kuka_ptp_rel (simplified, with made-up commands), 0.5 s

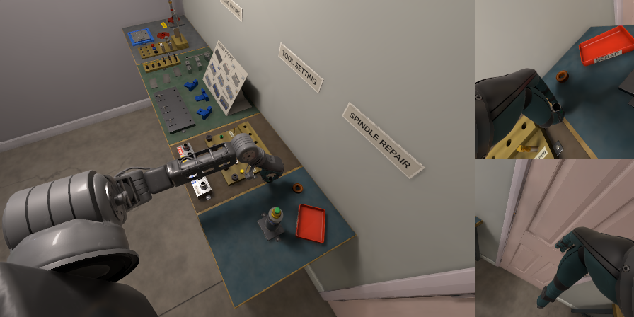R joints -1 70 49 136 85 -107 31, 344 -400 484, 0 0 -100, 100 0 0, 96, tips 15 -12 123, 21 106 124, 4 106 125, -13 107 122. L joints -6 35 2 102 44 -59 -16, 488 369 46, 0 0 -100, -95 32 0, 7, tips 15 -30 124, 16 -60 126, 7 -44 64, -10 -42 56. Torso joints 691. Base. Head 63 56. Camera 192 63 785, 25 50 -83, 89 -45 0

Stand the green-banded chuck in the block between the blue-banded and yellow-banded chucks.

L: PTP_REL {A1 0.86, A2 1.39, A3 1.00, A4 -0.66, A5 2.10, A6 -0.91, A7 -0.91}
L: GRIP(0.0)
